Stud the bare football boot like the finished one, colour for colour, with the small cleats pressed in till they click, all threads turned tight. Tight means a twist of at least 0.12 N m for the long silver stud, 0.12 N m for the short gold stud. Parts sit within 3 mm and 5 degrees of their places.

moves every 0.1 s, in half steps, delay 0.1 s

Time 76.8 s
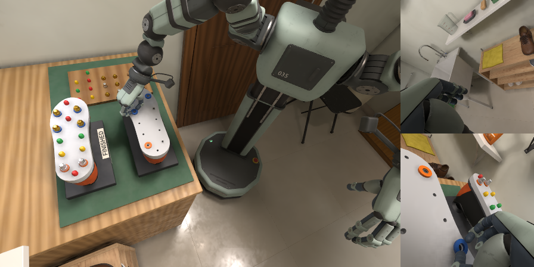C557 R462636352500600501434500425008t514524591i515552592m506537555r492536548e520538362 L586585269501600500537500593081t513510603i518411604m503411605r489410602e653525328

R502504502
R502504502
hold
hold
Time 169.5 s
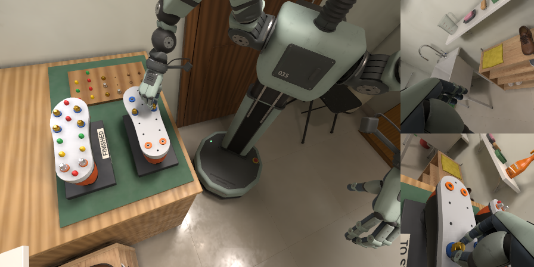C557 R477631358499600501462500408004t513528605i513552606m505538553r491536547e516524384 L586585269501600500537500593081t513510603i518411604m503411605r489410602e653525327

R502500502
R504504502
R504504500500500500500
R502502500
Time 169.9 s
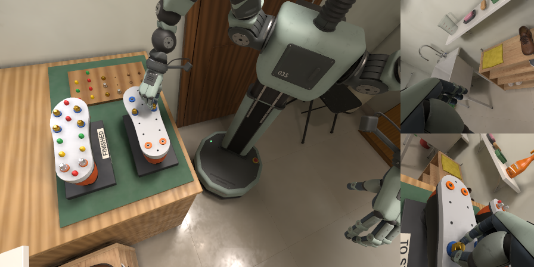C557 R478632358499600501462500408004t513528605i513552606m505538553r491536547e515524387 L586585269501600500537500593081t513510603i518411604m503411605r489410602e653525327

R504500502
R504500502500514500500
R504502502500550500500
R504502502500578500500
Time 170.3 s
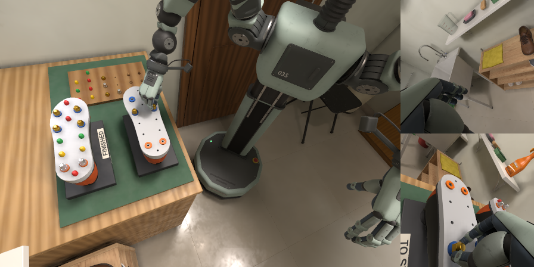C557 R478632358499600501447500415004t512528605i513552606m505538552r491536547e519523383 L585585269501600500537500593081t513510603i518411604m503411605r489410602e653525327

R504502502500586500500
R504502502500584500500e609524413
R504502502500584500500e593522442
R502502502500586500500e564512471
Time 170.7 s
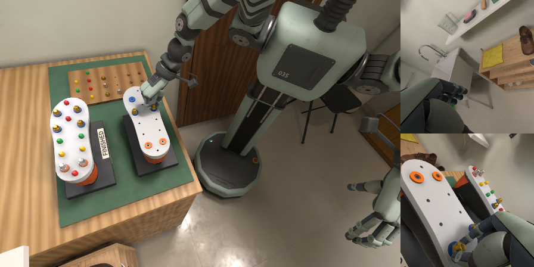C557 R478632358500600501410500456004t511529605i513552606m505538553r491536547e540526367 L586585269501600500537500593081t513510603i518411604m503411605r489410602e653525327

R502502504500590500500t504512496e529506488
R502502502500596500500e503508492
R502502502500602502500e479512490
R502502500500604502500
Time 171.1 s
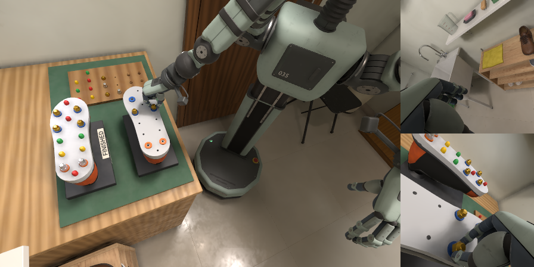C557 R478632358500600501403500523004t512528605i513552606m505538553r491536547e542527366 L586585269501600500537500593081t513510603i518411604m503411605r489410602e653525328

R502502500498602500500
R502500500498602500500
R502500500500602498500
R502502500500602498500
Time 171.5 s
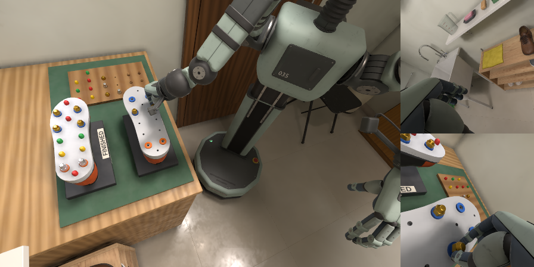C557 R478632358499600500455499590004t512529605i513552606m505538553r491536547e533532362 L586585269501600500537500593081t513510603i518411604m503411605r489410602e653525328

R502502502500600498500
R502500502500600498500
R500500502498600500500
R500500502498600500500
